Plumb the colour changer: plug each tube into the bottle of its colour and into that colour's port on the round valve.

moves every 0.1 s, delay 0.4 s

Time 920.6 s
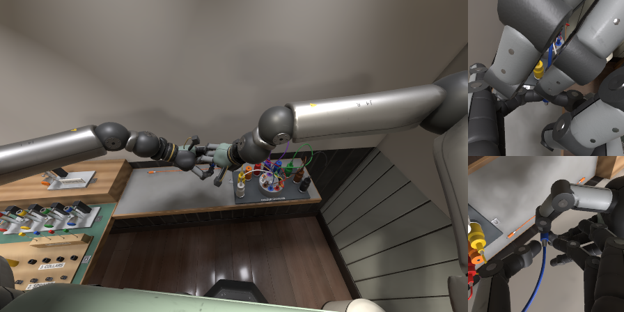C546 R482606344452575546420441512014t500485641i523552649m500517646r477543648e589530307 L480614345578561515515505401004t500513629i523416643m500491630r477422645e367556285

Ri500496499
Ri500497499
hold
hold
hold
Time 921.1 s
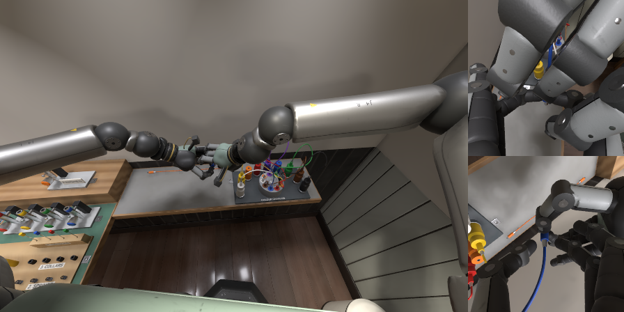C546 R482606344452575546420441512024t500478645i523543647m500520647r477541647e589530307 L480614345578561515515505401004t500513629i523416643m500491630r477422645e367556285

R502499499
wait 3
R500500498500500498500
R499500498499500497500
hold
hold
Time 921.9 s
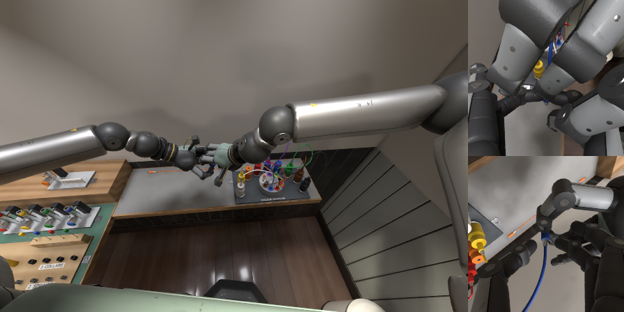C546 R482606345452575546420441512023t500478645i523541647m500520647r477541647e589531307 L479614345578561515515505401004t500513629i523416643m500491630r477422645e367556285

R502500499
hold
Rt500508500m500493500
Rt500510501
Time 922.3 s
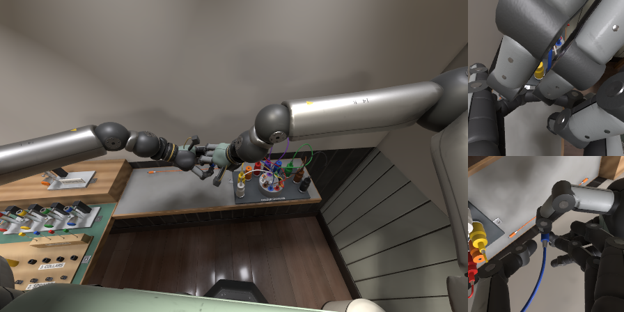C546 R482606344454576545418444513023t500478645i523541647m500520647r477541647e587529308 L480614345578561515515505401004t500513629i523416643m500491630r477422645e367556285

Rt500511501m500493500
Rt500507500m500492499
Rm500493499
Rt500505499m500493499
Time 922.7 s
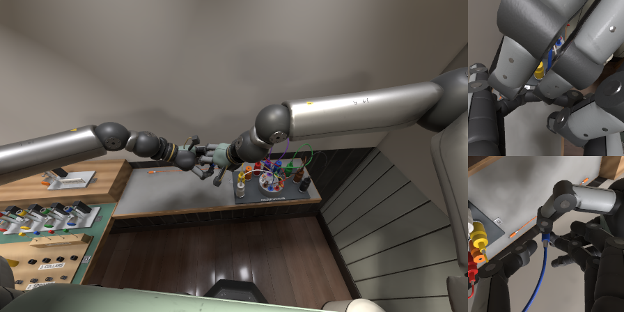C546 R482606344454576545418444513023t500479645i523541647m500519647r477541647e587530308 L479614345578561515515505401004t500513629i523416643m500491630r477422645e367556285

Rt500507498m500490497
Rt500508497m500489495
Rt500509497m500488495
Rt500510496
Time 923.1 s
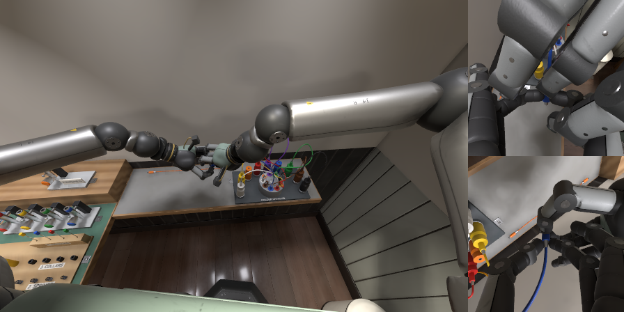C546 R482606344454576545418444513005t500488646i523541647m500511647r477541647e587530308 L479614345578561515515505401004t500513629i523416643m500491630r477422645e367556284

Rt500511495m500488495
Rt500512494
hold
hold
